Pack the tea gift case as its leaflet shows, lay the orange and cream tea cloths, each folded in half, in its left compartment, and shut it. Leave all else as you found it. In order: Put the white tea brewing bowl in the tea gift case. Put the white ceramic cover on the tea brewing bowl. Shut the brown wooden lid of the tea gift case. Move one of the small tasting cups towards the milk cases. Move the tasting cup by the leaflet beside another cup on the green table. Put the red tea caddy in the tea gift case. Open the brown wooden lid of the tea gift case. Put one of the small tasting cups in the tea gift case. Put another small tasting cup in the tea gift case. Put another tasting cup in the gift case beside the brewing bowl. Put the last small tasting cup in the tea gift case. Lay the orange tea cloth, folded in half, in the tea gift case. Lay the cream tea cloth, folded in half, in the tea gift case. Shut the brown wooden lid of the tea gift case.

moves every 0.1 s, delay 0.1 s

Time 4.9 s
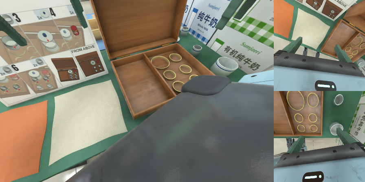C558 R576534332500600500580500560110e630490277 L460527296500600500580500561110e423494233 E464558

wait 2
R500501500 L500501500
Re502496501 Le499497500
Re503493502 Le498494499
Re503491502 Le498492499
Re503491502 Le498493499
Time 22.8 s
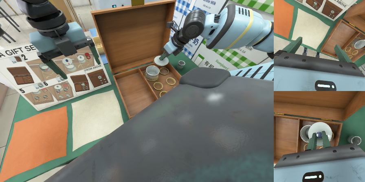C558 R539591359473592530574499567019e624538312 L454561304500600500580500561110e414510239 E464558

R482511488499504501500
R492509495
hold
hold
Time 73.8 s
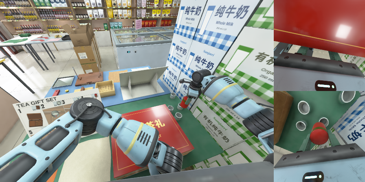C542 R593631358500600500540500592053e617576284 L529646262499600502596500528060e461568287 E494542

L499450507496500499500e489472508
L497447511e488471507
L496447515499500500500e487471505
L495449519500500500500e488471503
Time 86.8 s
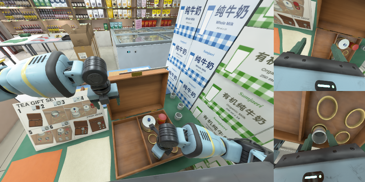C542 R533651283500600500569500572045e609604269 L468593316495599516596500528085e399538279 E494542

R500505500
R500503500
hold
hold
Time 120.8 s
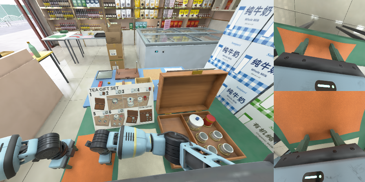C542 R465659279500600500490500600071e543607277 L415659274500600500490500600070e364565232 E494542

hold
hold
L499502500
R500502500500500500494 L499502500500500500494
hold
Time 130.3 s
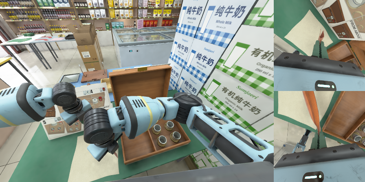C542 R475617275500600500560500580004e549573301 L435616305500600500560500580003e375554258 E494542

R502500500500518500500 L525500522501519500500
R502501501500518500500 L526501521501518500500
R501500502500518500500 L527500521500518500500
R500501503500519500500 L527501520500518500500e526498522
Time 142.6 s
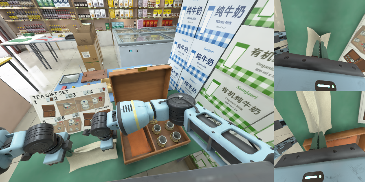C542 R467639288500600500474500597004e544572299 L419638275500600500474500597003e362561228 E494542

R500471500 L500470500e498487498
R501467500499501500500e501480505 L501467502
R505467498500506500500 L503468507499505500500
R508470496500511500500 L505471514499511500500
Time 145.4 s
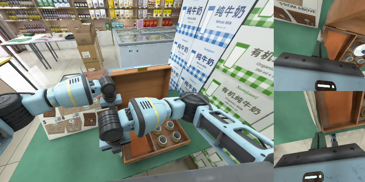C542 R483626280500600500596500528004e558574302 L470626328500600499596500528003e408561283 E494542

R541521510 L541521511
R537523509e539504495 L536523510
R532526509 L532525508
R529527508 L529527507
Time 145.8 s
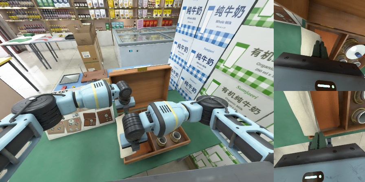C542 R498635284500600500596500528004e577577301 L485634332500600500596500528003e426567288 E494542

R525527506500501500500 L525527507
R520525505 L521526506
R517523505 L517524504
R515520504500500500513 L514520504500501500513
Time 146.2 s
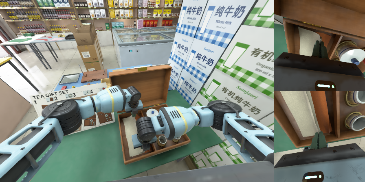C542 R511648288500600500596500527004e588581297 L498647336500600500596500528003e441573288 E494542

R509512503 L508512502
R503504501 L503504501
hold
R500500500 L501500500
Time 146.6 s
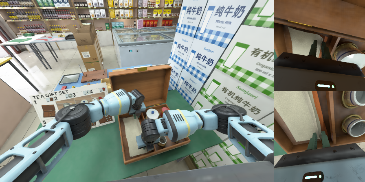C542 R516654289500600500596500528017e592583295 L502653337500600500596500527016e448576287 E494542

R505500501 L506500501
R510499503 L511499503
R512496503e511492500 L512496503
R510491502 L510491502
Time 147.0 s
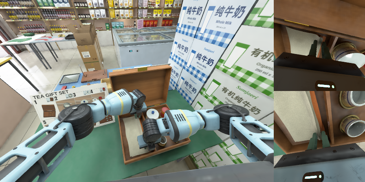C542 R518654290500600500596500528017e594582295 L505653338500600500596500527016e452576287 E494542

R506480501 L506479502
R502471501 L503471501e494482506
R500479500 L500479501
hold
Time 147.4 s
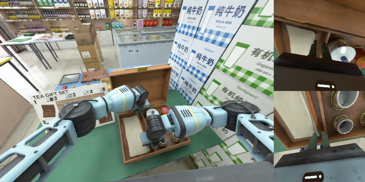C542 R521645291500600500596500527017e598577295 L508644339500600500596500527016e452572288 E494542

hold
L500500500
L499498499
R500500500 L491491496500504500500
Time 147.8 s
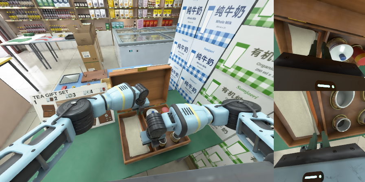C542 R521644291500600500596500527017e598576296 L507643339500600500596500527016e452571288 E494542

R500497501 L482485493501509500500
R499485508502500500500 L468486489501512500500
R498471516503500501540 L457491484500514500500
R498462525504500501540 L452494481499514500500e444493495
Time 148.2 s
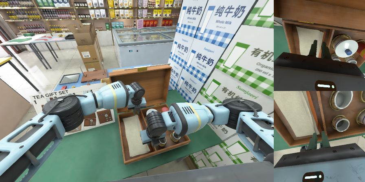C542 R521642291500600500596500527017e598574296 L502638336500600501598500518016e439568289 E494542

R497459532504500501540 L451496481499514500500e446492492
R497459537504500501540 L452496481500515500500e449493488
R497459539505500501533 L451496480499515500500e450494484
R496459539505500501500 L452493482499514500500e454492482
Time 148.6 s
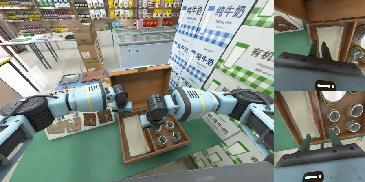C542 R519623305498600507596500527067e599564299 L478636327500600501600500494016e415566285 E494542

R496461539505500501500 L452495482499514501500e456492480
R496460539505500502500 L452494482499515501500e458491477
R496459539505500502500 L453494482499514500500e461491474
R496459538505500501500 L462495485499511500500
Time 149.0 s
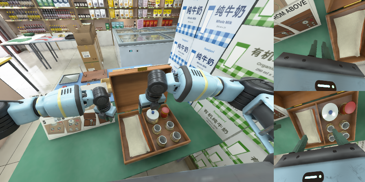C542 R517605323496599514596500527085e597554301 L457633318500600500596500471016e395562275 E494542

R496459538505500501500 L472498489499508500500
R496458538505500501500 L485499494500505501500
R497458538505500501500e487476503 L495499498
R497458537505500501500
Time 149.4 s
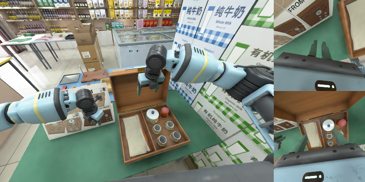C542 R515587340494598521596500527085e592545303 L445632313500600500591500459016e385560268 E494542

R496457537505500501500
R495459537505500501500
R496463538506500502500
R497479531505500502500
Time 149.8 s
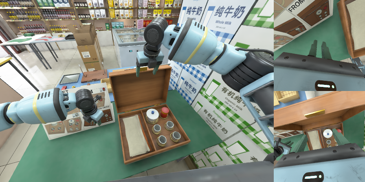C542 R514571354492596526596500528085e583535304 L444632313500600500591500459016e385560268 E494542

R497493523504500501500
R498500512
R499501504
R500500500501500500500 L500500500
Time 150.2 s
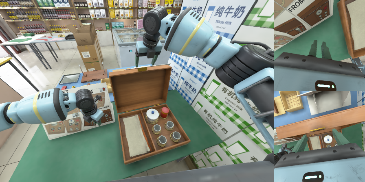C542 R512563366490594532596500528085e578533305 L444632313500600500591500459016e385560268 E494542

hold
R501500500
hold
hold
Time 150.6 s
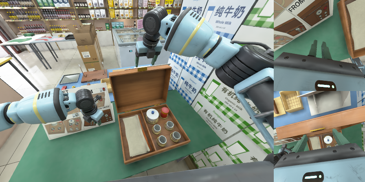C542 R512563366490594533596500528085e578533305 L444632313500600500591500459016e385560268 E494542

R496507504
R492514507500500500494
R493517508
R496516507500500500494e496504501
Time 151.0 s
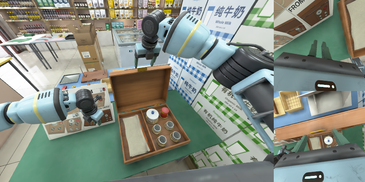C542 R511565368490594533596500528085e576535305 L444632313500600500591501459016e385560268 E494542

R499511504500500500494
R499506502
R500503501500500500494
R500501500
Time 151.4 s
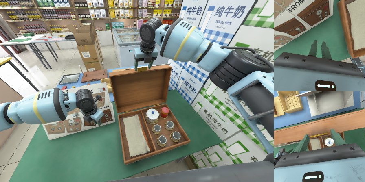C542 R509571370491594533596500528073e575536306 L444632313500600500591501459016e385560268 E494542

R500500500500500500494
hold
R500500500500500500494
hold
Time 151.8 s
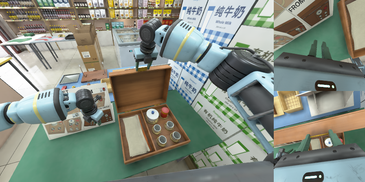C542 R509571370491594533596500528061e575536306 L444632313500600500591500459016e385560268 E494542

R501500497
R505498484499500500500
R509496468497500499494
R513498455495500499500
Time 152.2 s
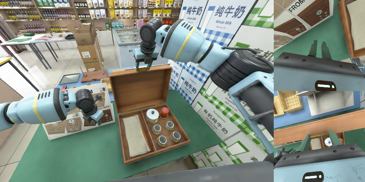C542 R509571369491594533596500528060e577536305 L444632313500600500591500459016e385560267 E494542

R514500448493501499500e529499494
R515505447492501499500e528501493
R515509446493501499500e526504493
R515514446493501499500e526506492
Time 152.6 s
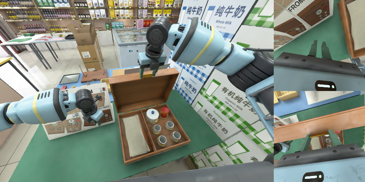C542 R515570349493596527596499528060e590536303 L444632313500600500591500459016e385560268 E494542

R514518448493501499500
R513522450493500499500
R513526452492500499500
R512529454492500498500
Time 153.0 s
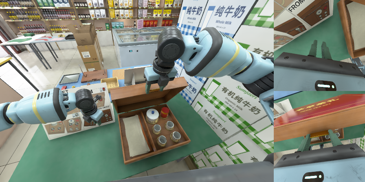C542 R523577324495598519596499528060e600539300 L444631313500600500591500459016e385560268 E494542

R512532456492500498500
R511536458492500499500
R510538461493500499500e511518494
R509541464494500499500e510519494
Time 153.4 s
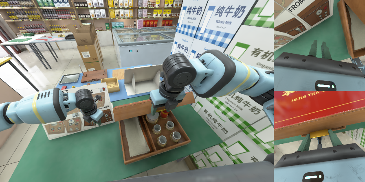C542 R528588306498600509596500528060e607547297 L444631313500600500591500459016e385560268 E494542

R508543467494500499500e508523494
R507545471494500499500e506526494
R506546474495500499500e505527494
R505548478496500500500e504529492
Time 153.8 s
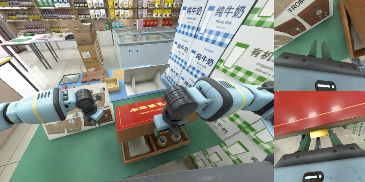C542 R533609289500600501596500528060e610557294 L444631313500600500591500459016e385560268 E494542

R504549481e503528491
R503550485500500501500
R502547488503500501500
R501539492505501502500
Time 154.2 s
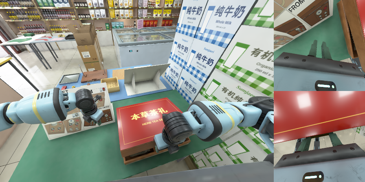C542 R535631281500600500596500528060e612569290 L444631313500600500591501459016e384560267 E494542

R500530496505501502500
R499523497504500501500
R499517498503500501500e499508497
R499514499502501501500e499505498
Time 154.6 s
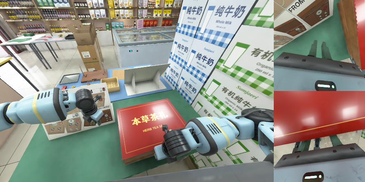C542 R536645279498600508596500528060e613578286 L444631313500600500591500459016e384560267 E494542

R499511499502500501500
R499511499
hold
hold
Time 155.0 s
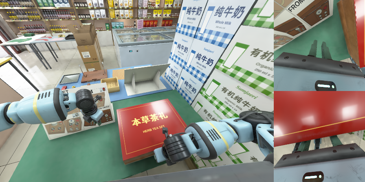C542 R536650279497599513596500528060e613580286 L444632313500600500591500459016e385560268 E494542

hold
R499505499499501500525
hold
hold
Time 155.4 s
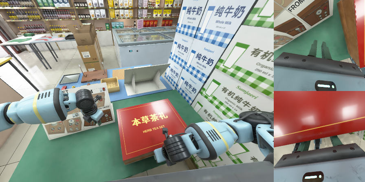C542 R536651278497599512596500528069e613580285 L444632313500600500591500459016e385560268 E494542

hold
R500497500499500500500
R501487497498500500500
R502475494496500499500
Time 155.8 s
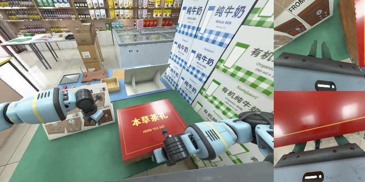C542 R536650278497599511596500527085e613581285 L444631313500600500591501459016e385560268 E494542

R502466492491500497500
R502461493488500496500
R500459499489499497500e498475512
R499462504e498475511
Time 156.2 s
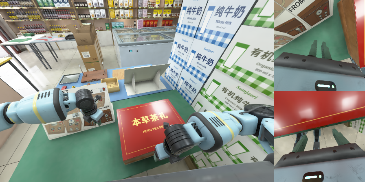C542 R536637275500600500596500527085e613574288 L444632313500600500591500459016e385560268 E494542

R499468505500500500500
R499475504503500501500
R500486503
R500496501501500500500
